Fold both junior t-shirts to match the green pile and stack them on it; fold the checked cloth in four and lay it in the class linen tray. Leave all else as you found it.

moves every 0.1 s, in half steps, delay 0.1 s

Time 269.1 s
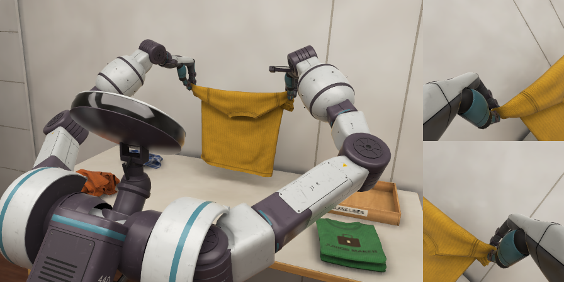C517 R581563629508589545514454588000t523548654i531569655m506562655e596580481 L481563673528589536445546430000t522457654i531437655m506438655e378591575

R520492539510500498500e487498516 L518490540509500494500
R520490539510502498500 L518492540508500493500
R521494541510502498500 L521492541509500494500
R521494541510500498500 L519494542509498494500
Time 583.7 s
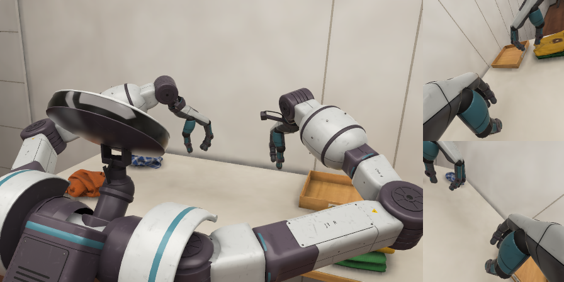C517 R559611568500600500498500600040t521528653i530588655m506588654e604596443 L488611600501600501414501449040t521472653i530412655m506412655e360596566

B510539500
B510539500
B510538500
B509537500
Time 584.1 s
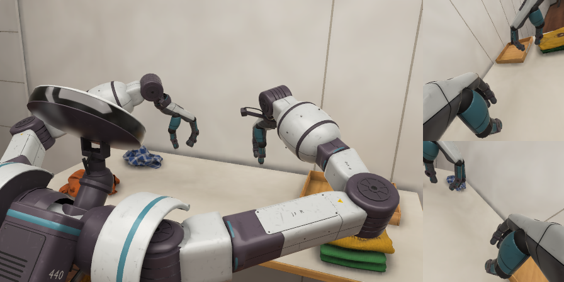C517 R545611579500600500498500600040t521528653i530588655m506588654e590595454 L475611610501600501414501449040t521472653i530412655m506412655e346596577

L500500500 B509536500
B509535500
B509534499
B508533500
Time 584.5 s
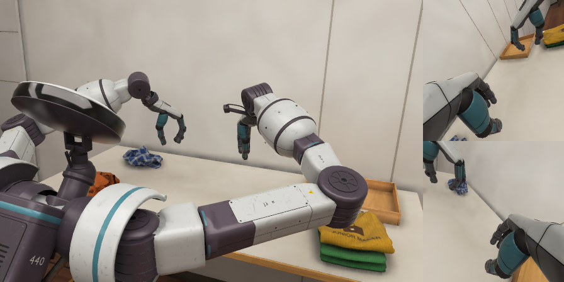C517 R532611589500600500499500600040t521528653i530588655m506588654e577595464 L462611621501600501414501449040t521472653i530412655m506412655e334596587

B508531500
B508529500
B507528500
B506526500
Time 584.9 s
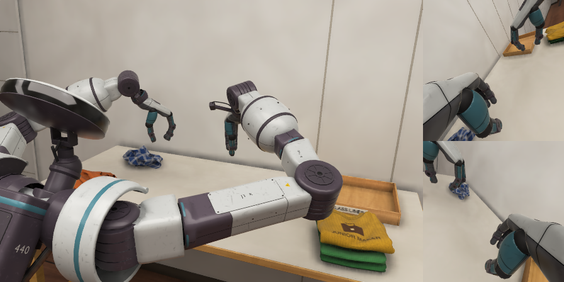C517 R521611598500600500499500600040t521528653i530588655m506588654e566595473 L451611630501600501414501449040t521472653i530412655m506412655e323596596

B506524500
B506522500
B505520500
B505518500
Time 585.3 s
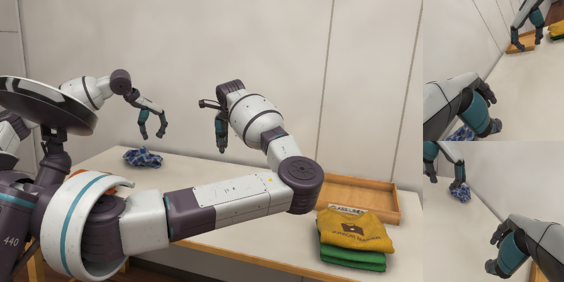C517 R512611605500600500499500600040t521528653i530588655m506588654e557595480 L442611636501600501414501449040t521472653i530412655m506412655e314596603

B504516500
B503513499
B503511499
B503509500
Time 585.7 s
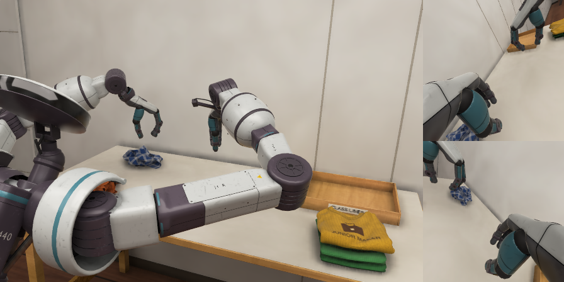C517 R507611609500600500499500600040t521528653i530588655m506588654e552595484 L436611641501600500414501449040t521472653i530412655m506412655e308596608

B502506500
B501504500
hold
hold
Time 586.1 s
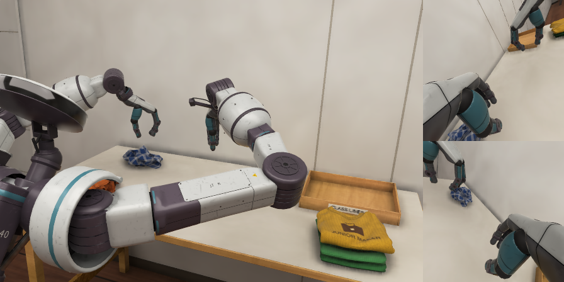C517 R505611611500600500499500600040t521528653i530588655m506588654e549596486 L434611643501600500414501449040t521472653i530412655m506412655e306596610

hold
hold
hold
R491500504500496500500 L487500505500502500500
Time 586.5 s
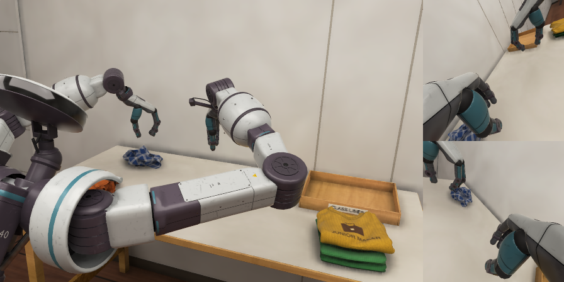C517 R505611611500600500499500600040t521528653i530588655m506588654e549595486 L434611643501600501414501449040t521472653i530412655m506412655e306596610

R481502506500492500500 L474500510500506500500
R467504509500488500500 L456500520500510500500
R458506513500484500500 L442502523498514501500
R451508513500480500500 L432502525498516501500
